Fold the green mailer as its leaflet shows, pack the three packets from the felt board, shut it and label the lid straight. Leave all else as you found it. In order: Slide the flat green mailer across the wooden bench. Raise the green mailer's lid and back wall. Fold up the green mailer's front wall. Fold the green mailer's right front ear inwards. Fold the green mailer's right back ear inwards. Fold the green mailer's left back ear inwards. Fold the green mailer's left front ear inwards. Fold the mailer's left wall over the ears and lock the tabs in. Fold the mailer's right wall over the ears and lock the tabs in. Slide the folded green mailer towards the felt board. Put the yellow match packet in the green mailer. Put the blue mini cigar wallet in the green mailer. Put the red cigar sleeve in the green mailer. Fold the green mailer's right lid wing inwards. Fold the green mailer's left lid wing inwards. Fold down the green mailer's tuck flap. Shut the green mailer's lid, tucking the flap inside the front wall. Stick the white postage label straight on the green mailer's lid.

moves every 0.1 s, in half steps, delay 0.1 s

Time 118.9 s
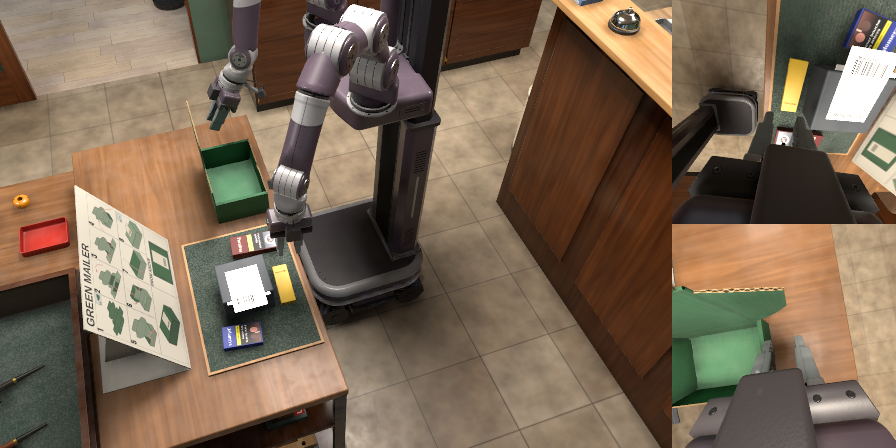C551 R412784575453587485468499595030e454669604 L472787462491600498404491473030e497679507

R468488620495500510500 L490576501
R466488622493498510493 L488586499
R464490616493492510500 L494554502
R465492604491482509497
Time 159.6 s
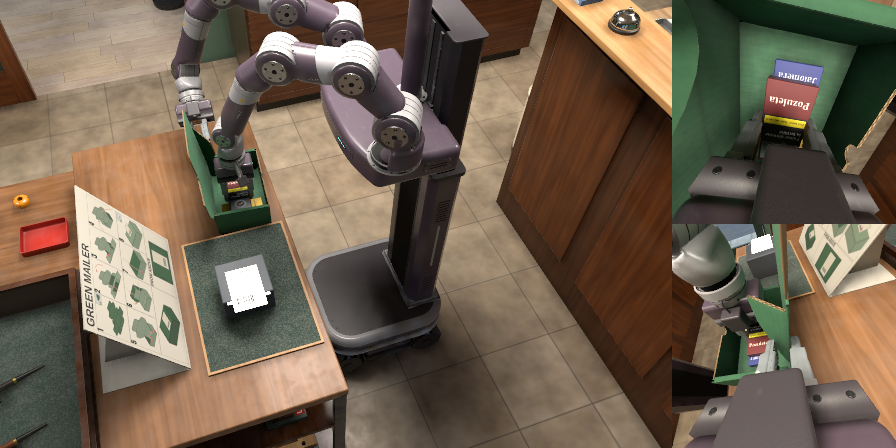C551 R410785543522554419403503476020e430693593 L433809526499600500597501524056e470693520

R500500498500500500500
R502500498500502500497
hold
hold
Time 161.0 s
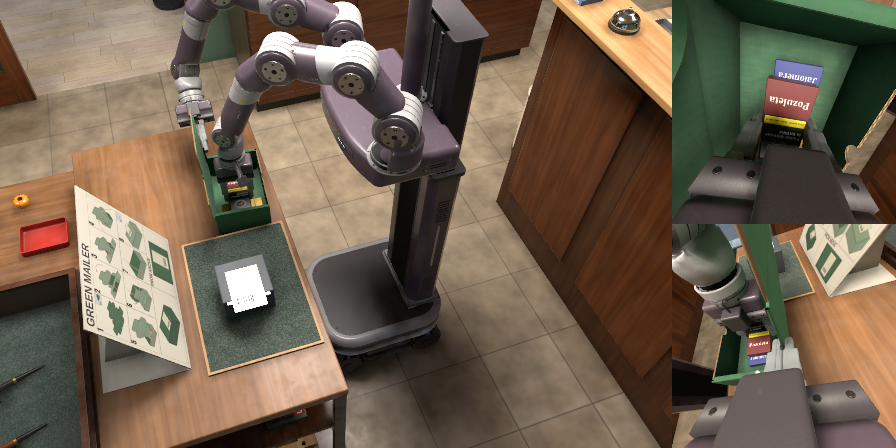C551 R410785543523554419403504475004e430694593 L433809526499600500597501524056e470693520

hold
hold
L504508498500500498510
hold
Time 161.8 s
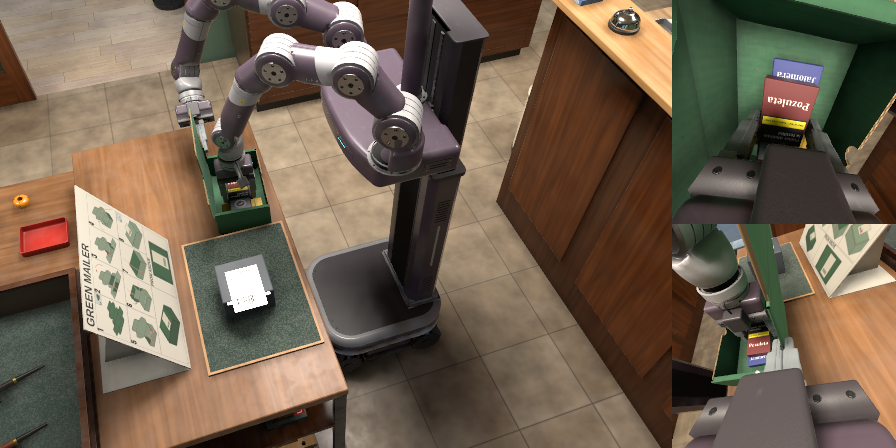C551 R410785543523553419403503475004e430694593 L433809526501600500597499524066e470693519

R502508500 L508416495500500502497
L519422487500500500497
L525434480500500500476
L528440476
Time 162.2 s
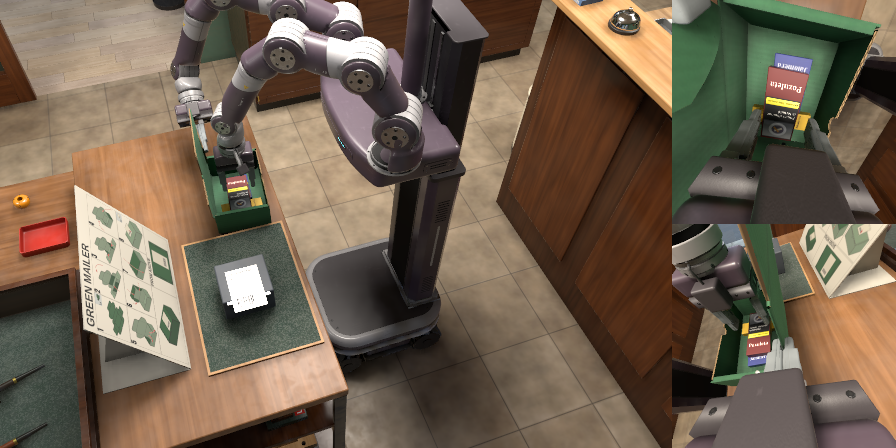C551 R410785543523553418403503475004e430694593 L435794524499600500597501524049e478679517

L523454481
L513478491
hold
hold
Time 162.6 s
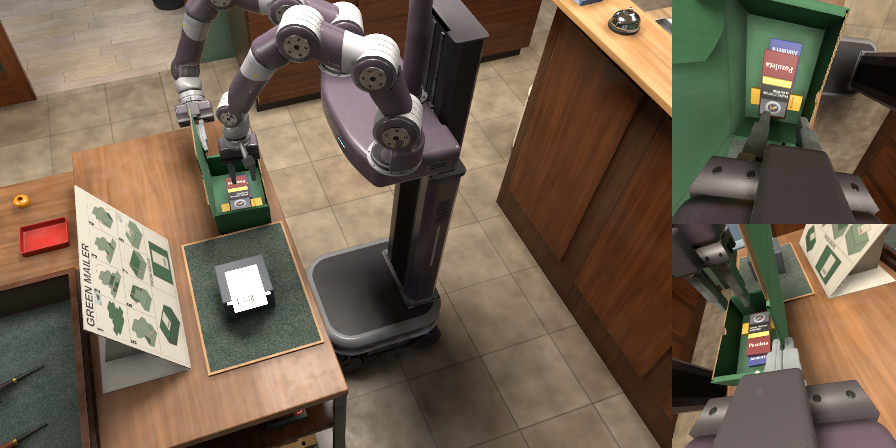C551 R410785543523553418403503475004e430694593 L439786521499600500597501524039e482675515

L502498500500500498471
L502498500
hold
hold
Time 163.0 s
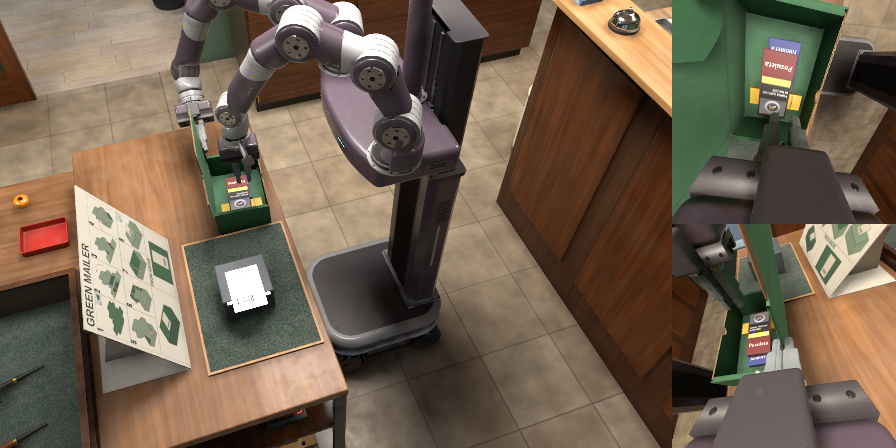C551 R410785543523553418403503475004e430694593 L439786521500600500597500524010e481675515

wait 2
L500500496500500502500
L493502478499500508500
L486504445501500516500
Re500504500 L482504409500500526500e501482450
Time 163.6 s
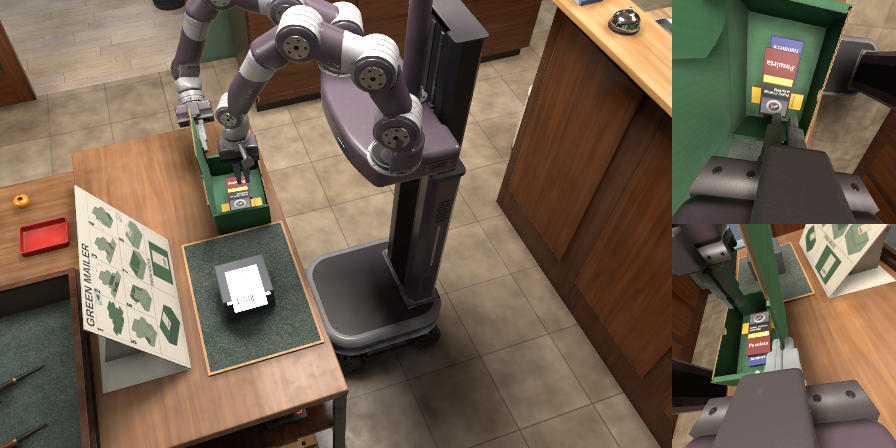C551 R410785543523553418403503475004e430694593 L438787518496600500597504524010e482674512

Re502504500 L486500379496500536500e502474436
Re504504498 L495492361489498541500e511472431
Re504504498 L509484358481498541500e518474431
Re504502498 L522478369478498535500e520478437
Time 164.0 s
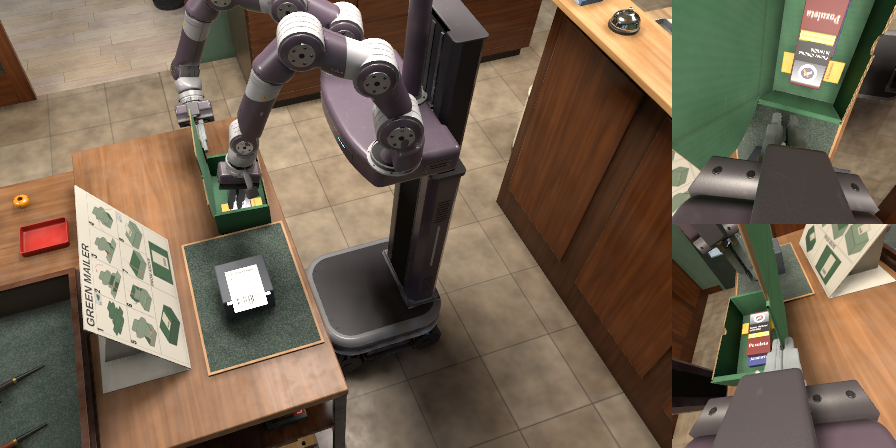C551 R410785543523553418403503475004e431695594 L436786492471596496593529524010e484669498

L529476390480498527500
L525482425483498517500
L514490465489498509500
L507496488
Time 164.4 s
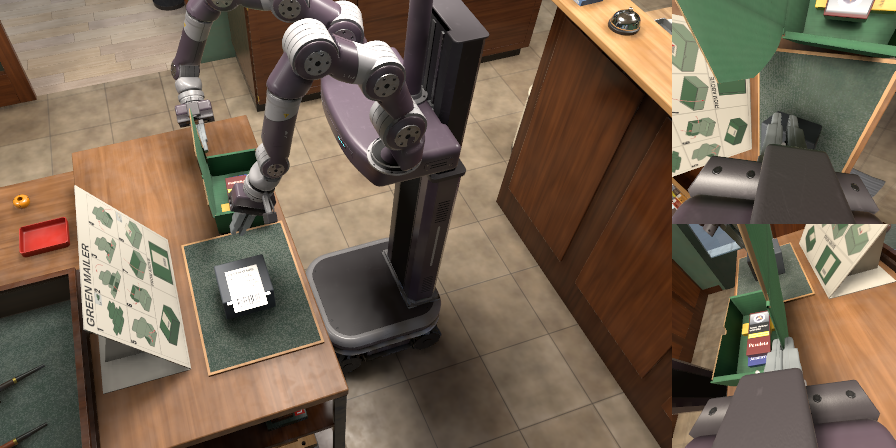C551 R410785543523553418403503475004e431695594 L440782472455588484586547519010e488666490

hold
hold
hold
hold
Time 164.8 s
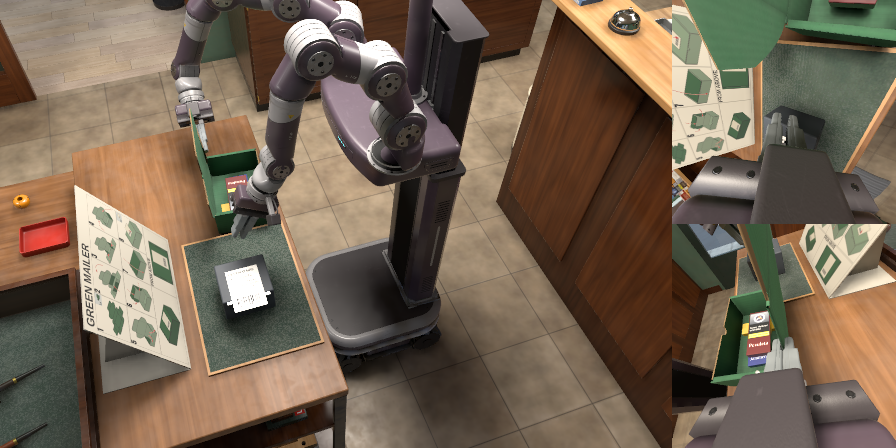C551 R410785543523553418403503475004e431695594 L441782472455587483585548519010e489666490

hold
L500500502
hold
hold
L498498502502500500500
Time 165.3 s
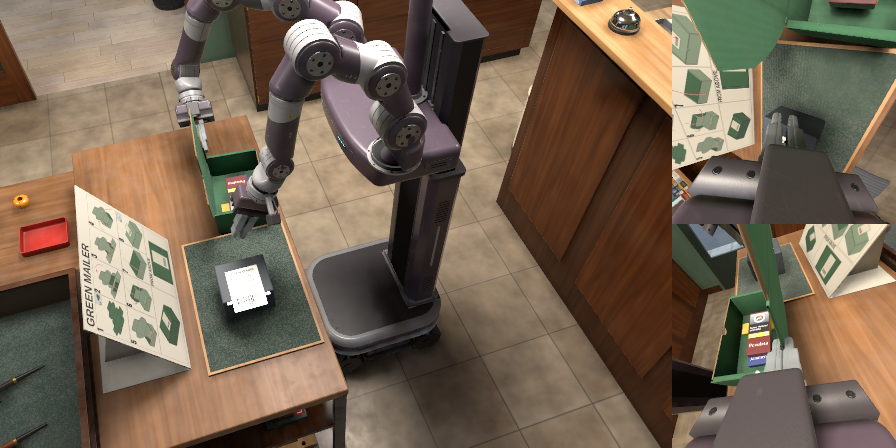C551 R410785543523553418403503475004e431695594 L441782472455587483585548519010e488667491

L492498503510500497500
L486500503520502495500
L484500503526502494500
L484500501526500494500
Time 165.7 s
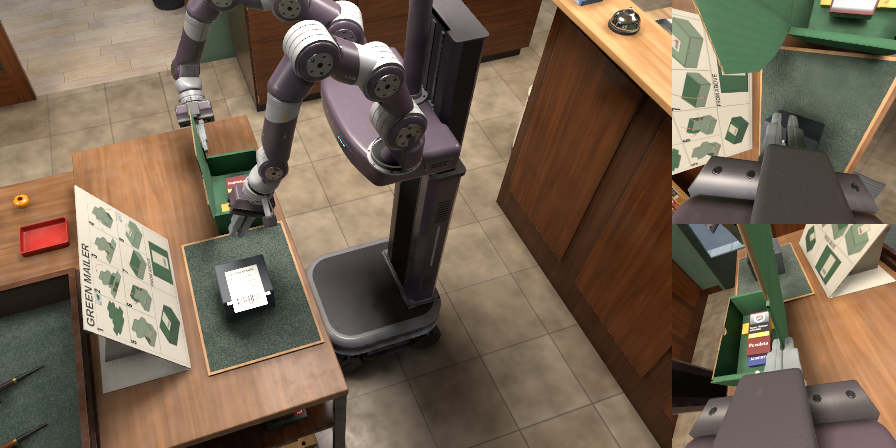C551 R410785543523553418403503475004e431695594 L438782473456590492587544523010e487666487

L482500503526500494503
L482500505528502494503
L484500503528502494503
L484500503528500494496
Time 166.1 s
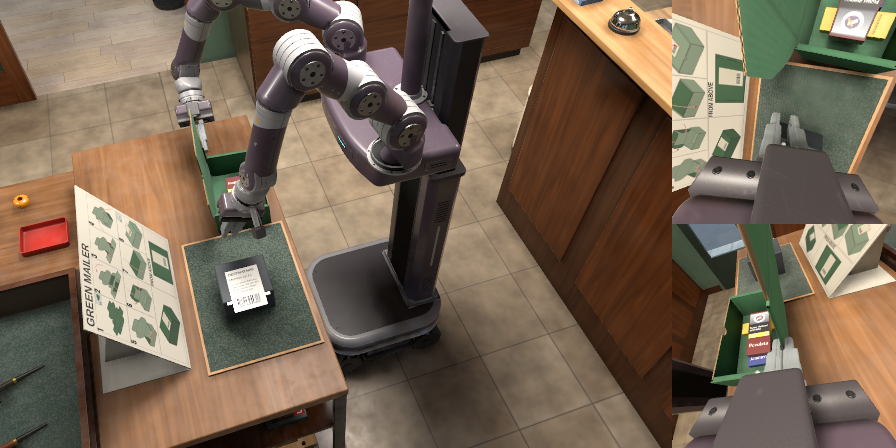C551 R410785543523553418403504475004e431695594 L434782473461591511589534530013e484668481

L478500505535500492495
L470500506547502489500
L464502506557504486500
L462502506561502486500
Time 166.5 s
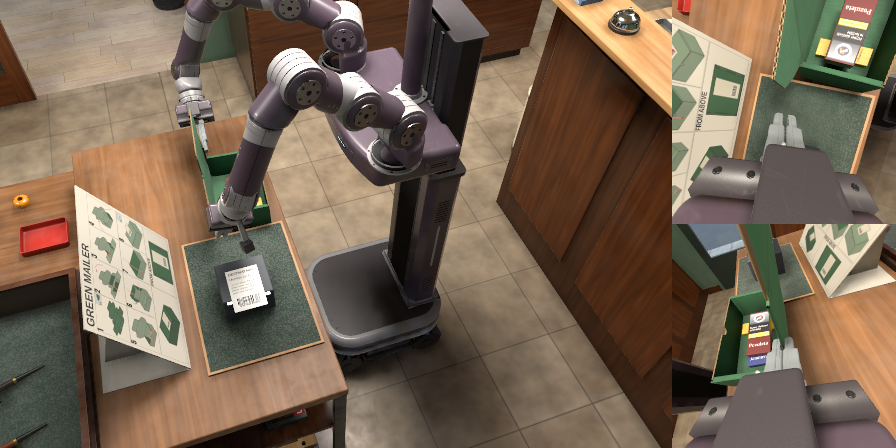C551 R410785543523553418403503475004e431695594 L429783474468587537591518537006e479678472

L460500505561502486500
L459500507559502488500
L464504526549502491494
L472512558526500500500
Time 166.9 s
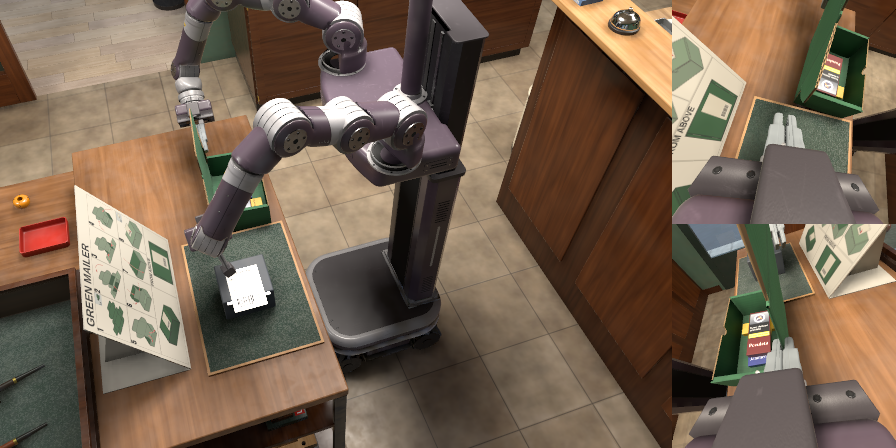C551 R410785543523553418403504475004e431695594 L420783475478567571592491537006e472699463

L491512572507500508500
L523502552499502514500
L540494531497506520508
L536494524494506526500
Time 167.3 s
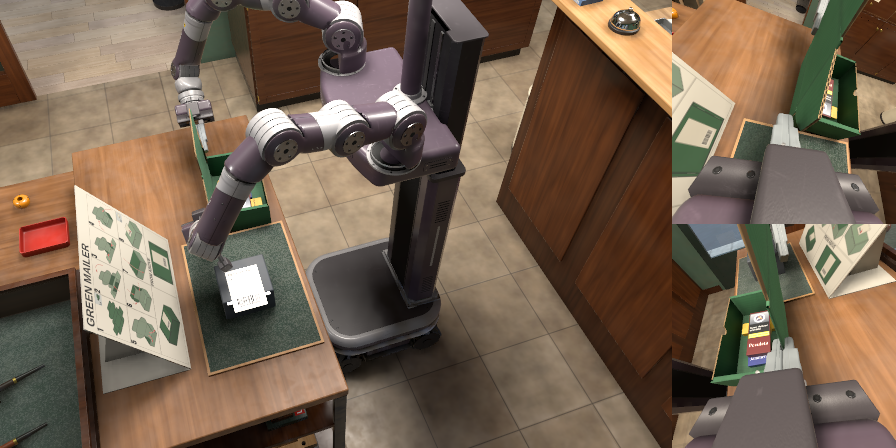C551 R410785543523553418403503475004e431695594 L421785487475561575593494535000e472695466

L526498528497506522518
L518500533499508512500
L512502539504508500517
L501500542507508490500
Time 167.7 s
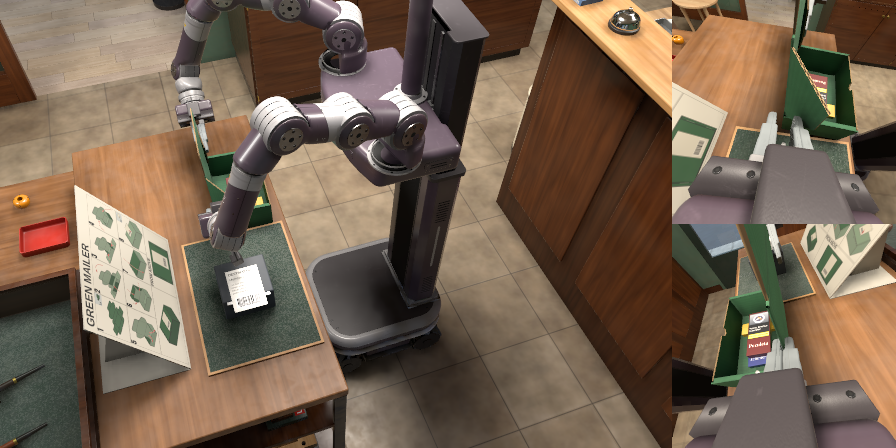C551 R410785543524553419403503474005e431695594 L426785492471559575595507531035e472692468

L497498540509508487509
L494496538507508488500
L492498536507506492500
L490498531506504498500
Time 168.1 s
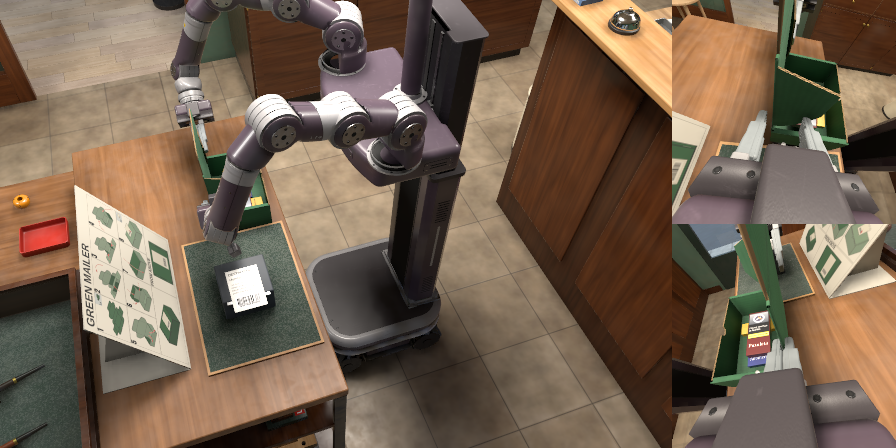C551 R410785543523553418403503475004e431695594 L425785500481557580597497526048e469695472

L486498523506504500500
L481498509502502500497
L480500499
L484500497500498502475
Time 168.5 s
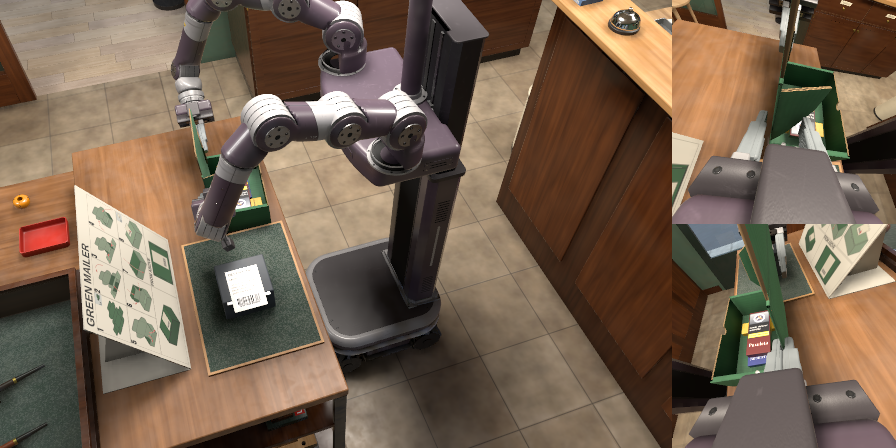C551 R410785543523553418403503475004e431695594 L422785504483555582597496523045e467697474

L488500499500498502464
hold
hold
hold
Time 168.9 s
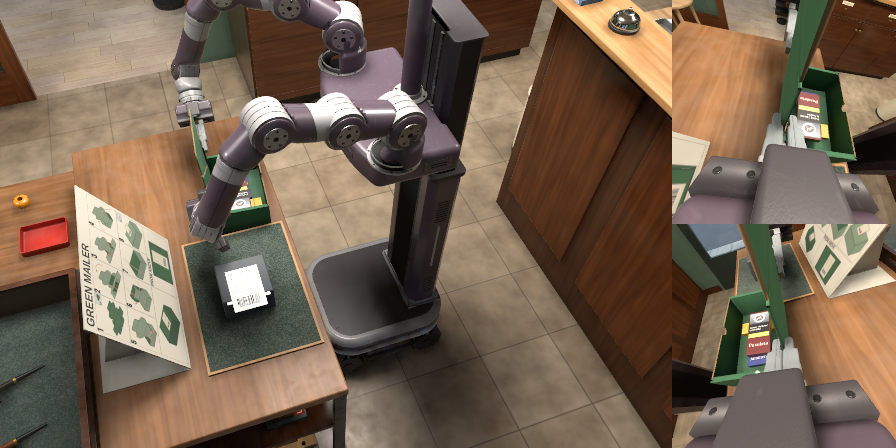C551 R410785543523553418403503475004e431695594 L420785504482555582597497523009e466698474

L500500500500500500495
L502500500500500500495
hold
hold
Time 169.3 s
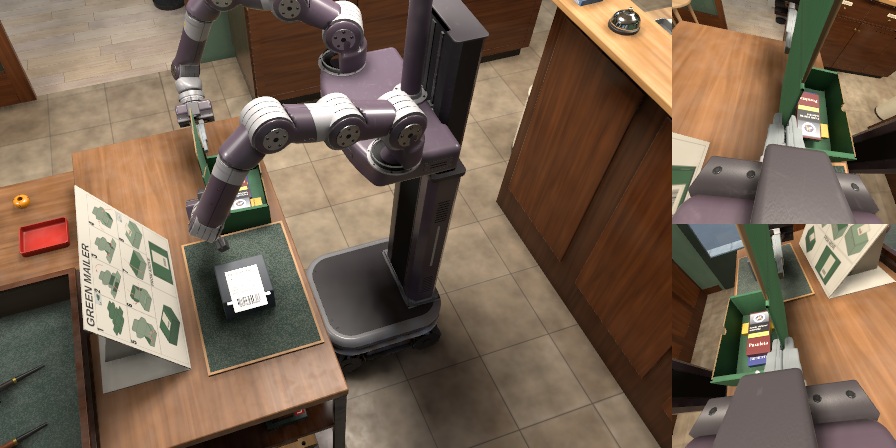C551 R410785543523553418403503475004e431695594 L420785504483555582597496522006e466698474

hold
L500504500
L500506498
hold
hold
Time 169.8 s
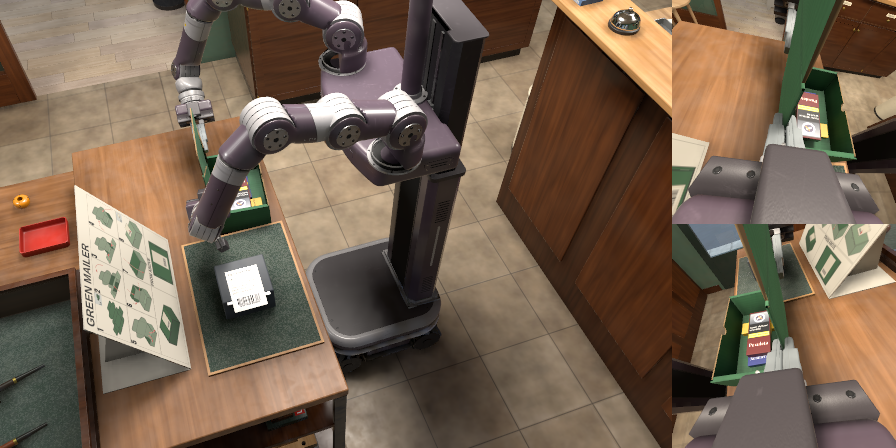C551 R410785543522553418403503475004e431695594 L420785504484554582597496522006e466699474

R502506498
R502502498
R506500500
R512498503504502500522
R522498507
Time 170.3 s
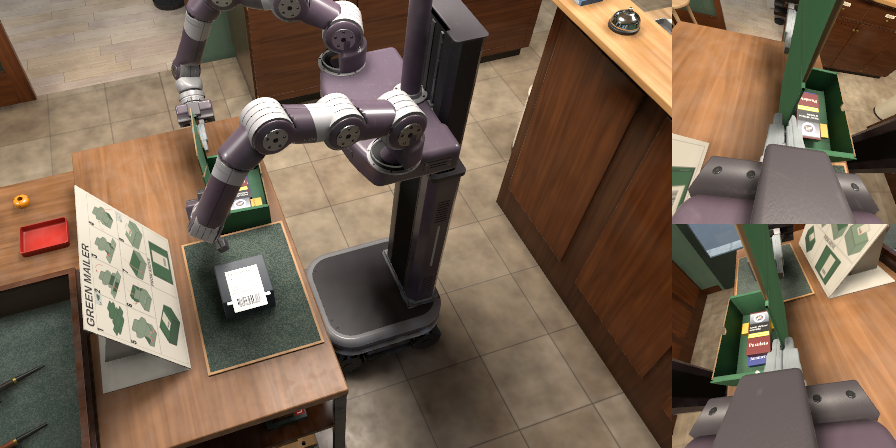C551 R411785544522553418403503476019e431694594 L420785503484554582597496522006e466699474

R525496514502502500531 L500506500
R514498525502504500500
R496496534502508496500
R482484533508520476500
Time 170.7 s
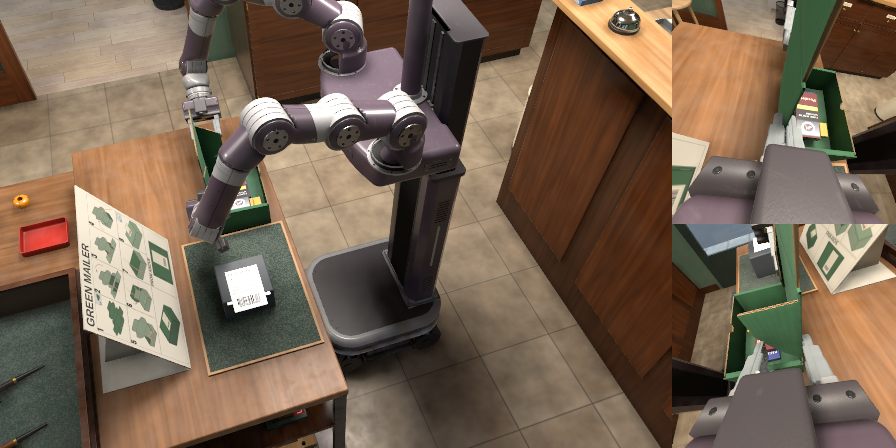C551 R413785548520554418402504479050e432692597 L420785503483554582597496522006e466699474

R470468528511530457500
R467460522513536449500
R469458518515536449500
R471458514515536447500
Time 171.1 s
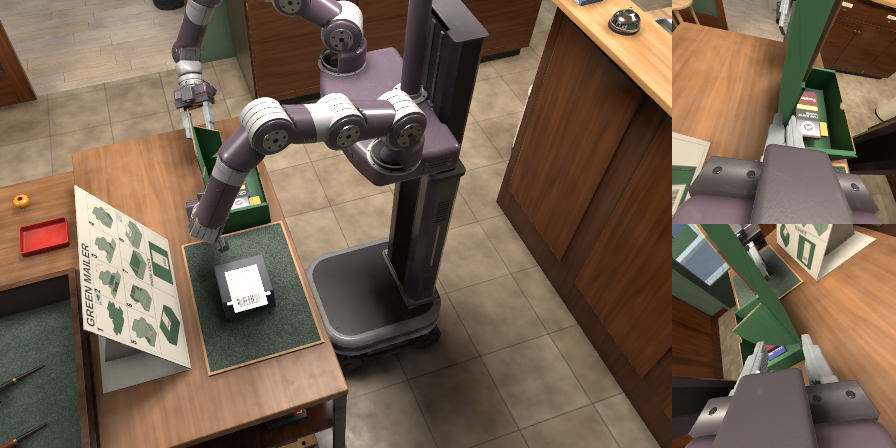C551 R406777554518556419408538505050e434687600 L420785503483554582597496523006e466699474

R473460508513536447492
R480462501513538447500
R484462497513538447486
R486462493513536447500
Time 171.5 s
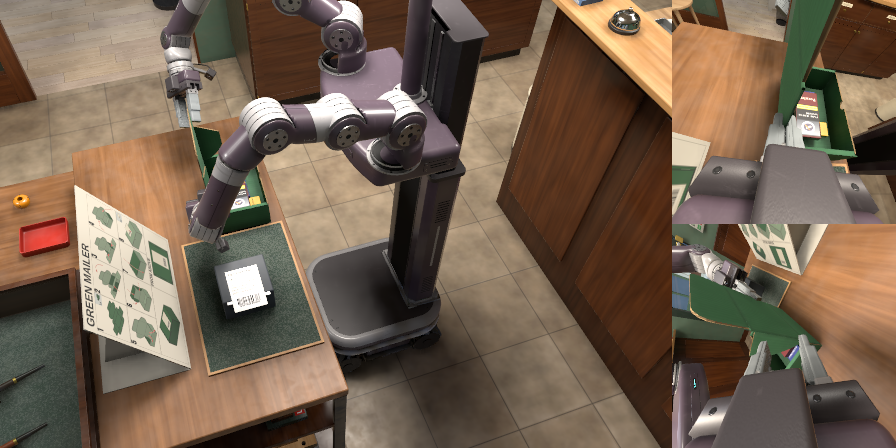C551 R401769555518557420435568534029e435683600 L420785503483554582597496523006e466698474

R486462493513536449487
R489462491513536449500
R489458485511534451491
R496450462508524464500
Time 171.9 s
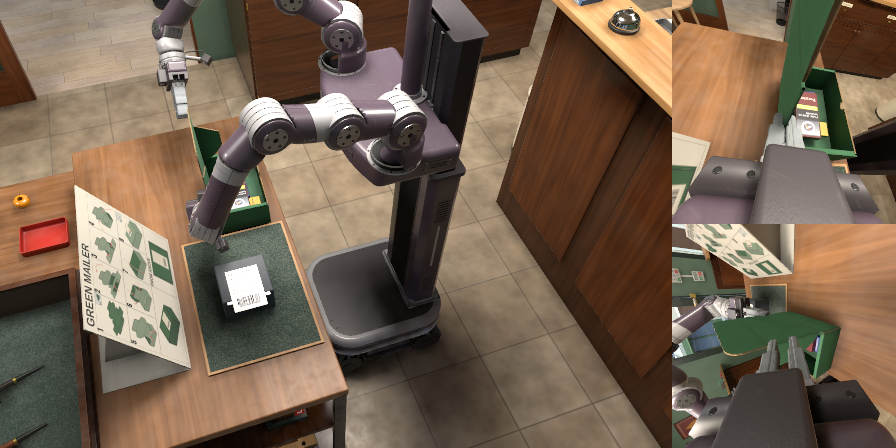C551 R398761552519557420476581553004e437680599 L420785503483554582597496523006e466698474

R506444436505514482495
R515444417502506494500
R520450405504500498500
R527476400510496503500
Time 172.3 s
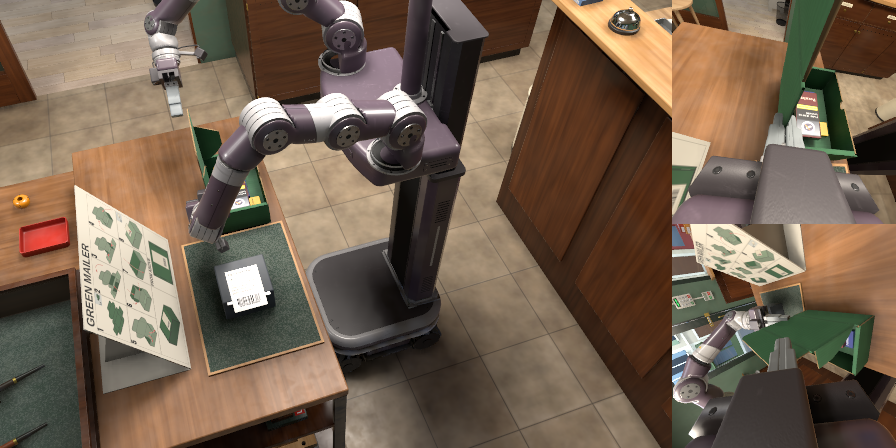C551 R401749536519559422486581557000e443673589 L420785503483554582597497523006e466698474

R533500396514494505500
R537514392516494505500
R541518398516494505500
R556510445510498505500
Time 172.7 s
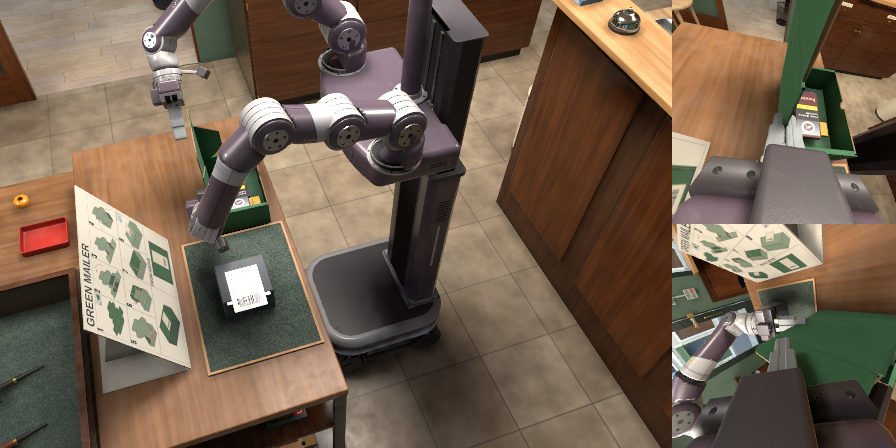C551 R408751513521568430481573565000e448671576 L419785503482554582597496523006e466698474

R569498492
R569496516498504500500
R561498516496506498500
R555506514498506498500
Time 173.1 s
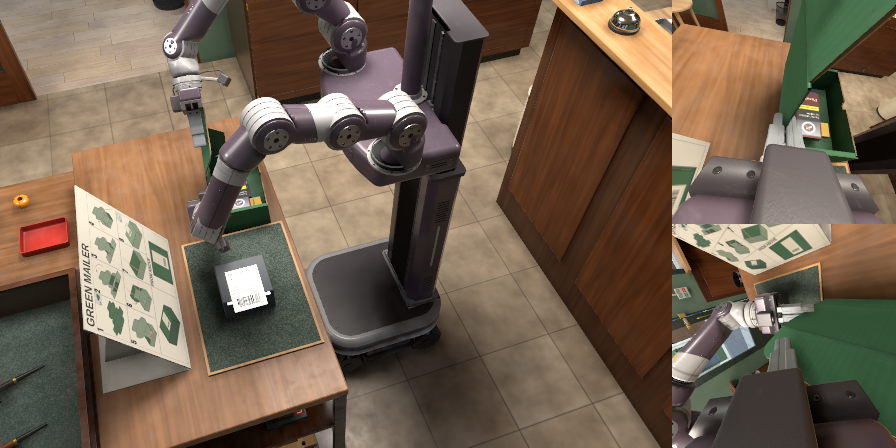C551 R421751513517568429483573566000e457664576 L420785504482554582597498522007e466698474

R551510511498506498500
R549516511496506498500
R545524511496506496500
R533530510496508496500
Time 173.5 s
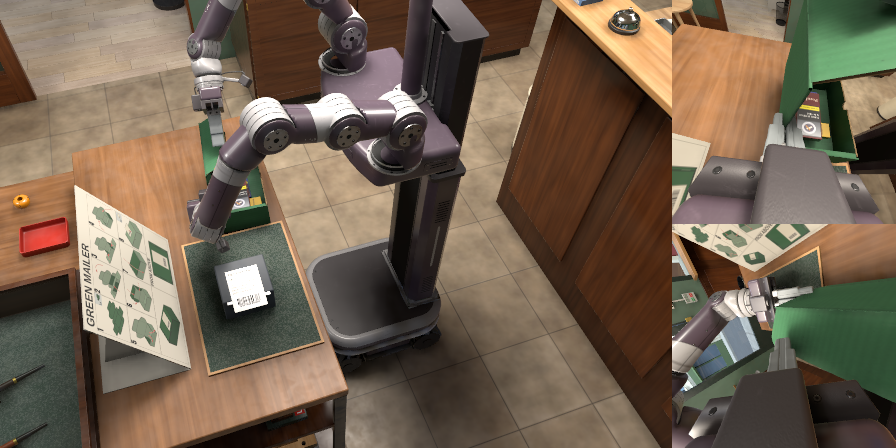C551 R431754516513566426487575565000e461661577 L420785503482554582597498522006e466698474

R522532505496508498500
R510534503496510500500
R498532500496514500500 L500504500
R494530498494518498500
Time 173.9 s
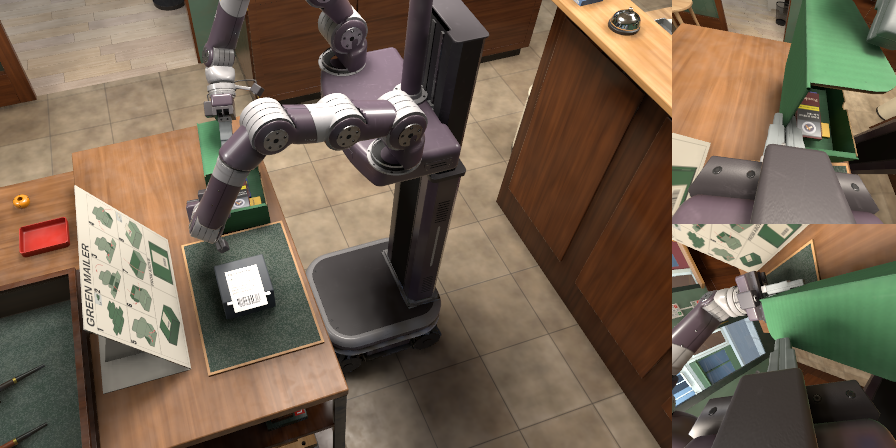C551 R433760516507563423493577563000e459664576 L420785503483554582597498522006e466699474

R492528497492520499500
R496518500496514500500
R498508502500506500500
hold
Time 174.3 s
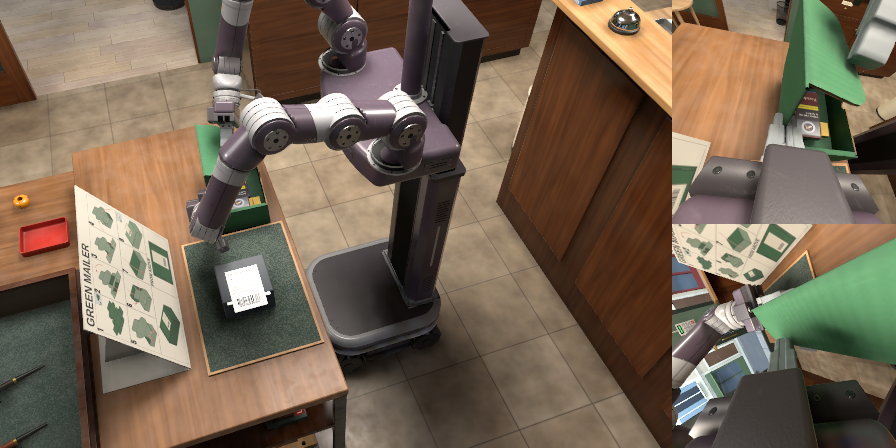C551 R432764516500560420500580560000e457666575 L420785503482554582597497523006e466698474

hold
L500502500
L502500500498498502500
L512500503495498516500
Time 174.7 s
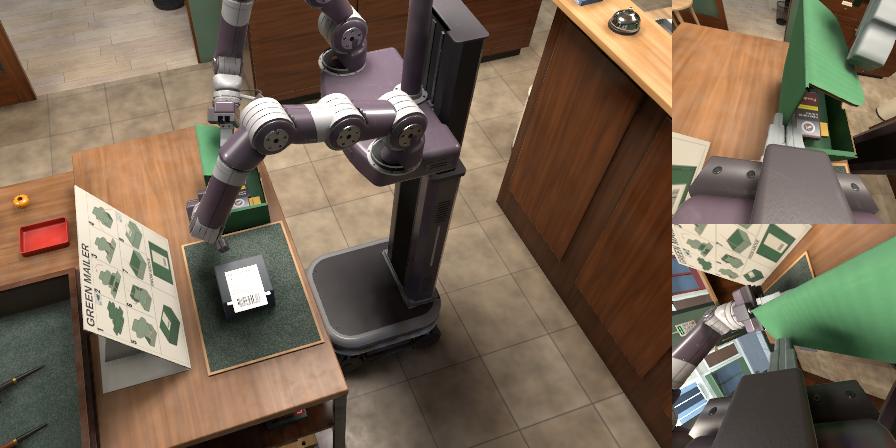C551 R432764516500560420500580560000e457666575 L420785503482554582597498523006e466698474

L524500506492498528521
L532500504493500522500
L532500498493500508536
L523500483492496499500
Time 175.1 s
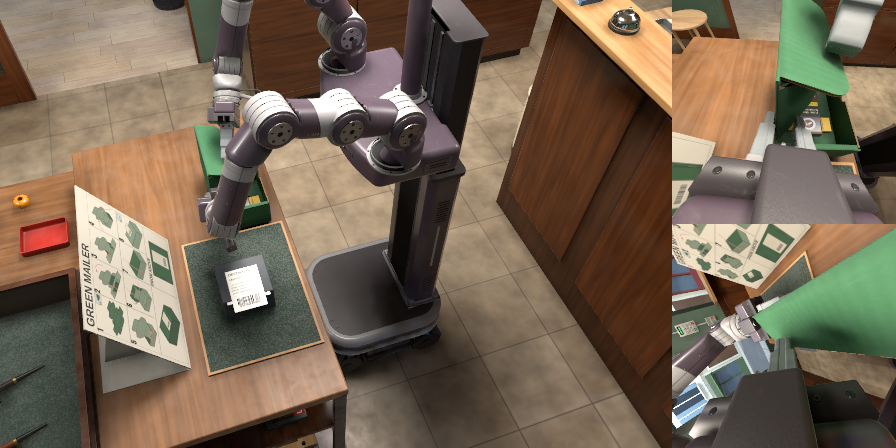C551 R432764516500561420500580561000e457666575 L425785504473555579596512524050e469693473

L514498467490490493500
L505488446500480474500
L500480434513470453514
L496482442520464443500
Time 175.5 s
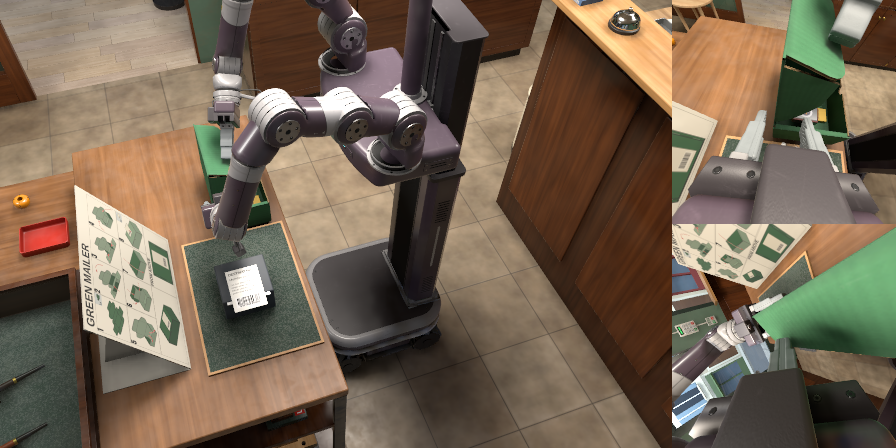C551 R432764516500561420500580561000e457666575 L426783493473560576593494537063e473691469

L492488461520464441509
L489496483520464441500
L488502499520462443504
L486504507520462443500
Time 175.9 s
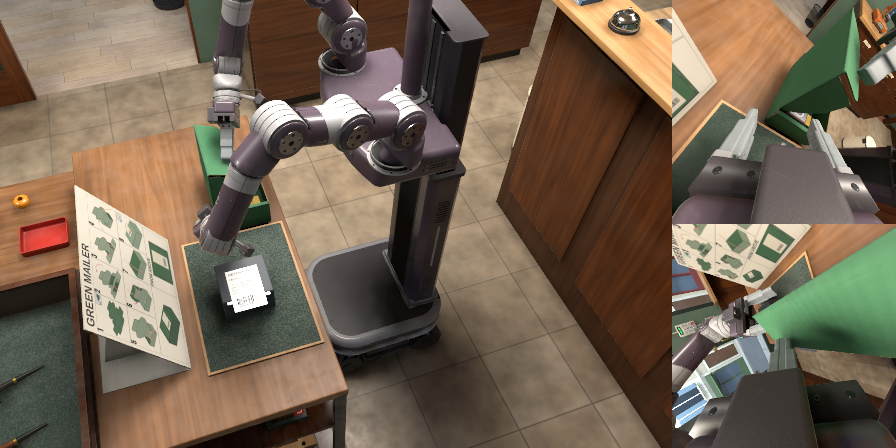C551 R432764516500561420500580561000e457666575 L424782488478558578567451556076e472694466

L486504507520464443504
L486504505520464443500
L486504507520462443504
L485506511519464447500
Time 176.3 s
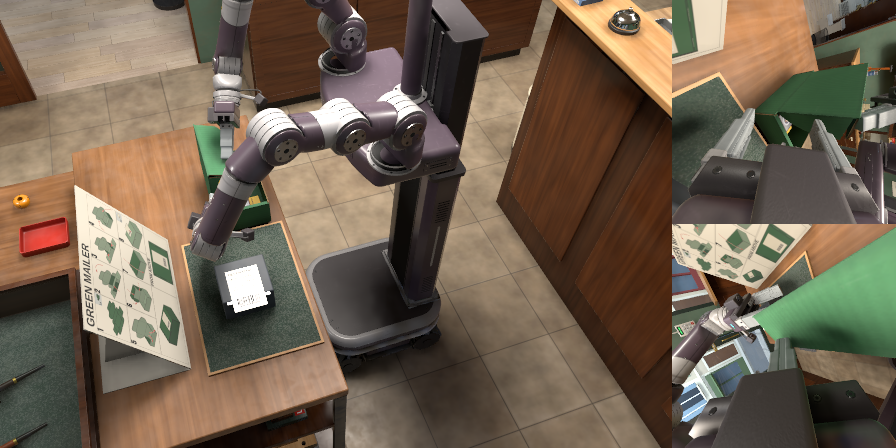C551 R432764516500561420500580561000e457666575 L421783489480555581523422559084e470700466

R502500500 L485512521521468453504
R508504503498502500500 L483524551526480472500
R512508503498504500500 L479534579529492492500
R508510503498506500500 L480536591526498504500
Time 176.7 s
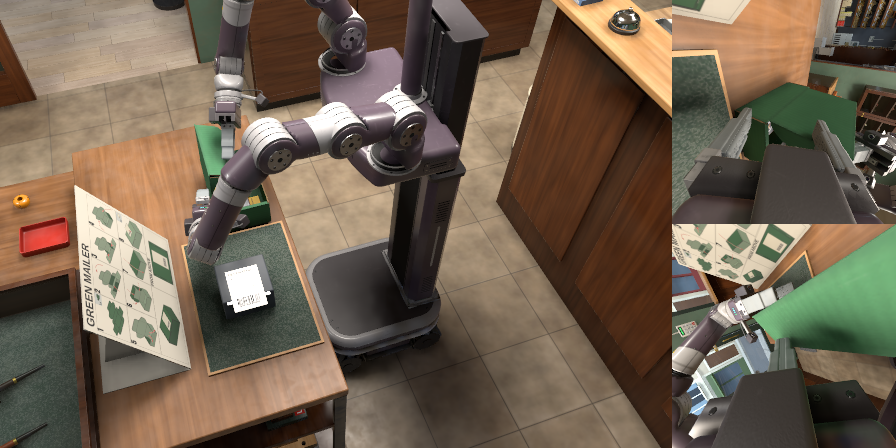C551 R433765516498560420501580560000e458666575 L416788499479544587496411545088e465709469

R502508500498506500500 L482530587522498505500
R500506500 L491516553514498505500
L497504520
hold
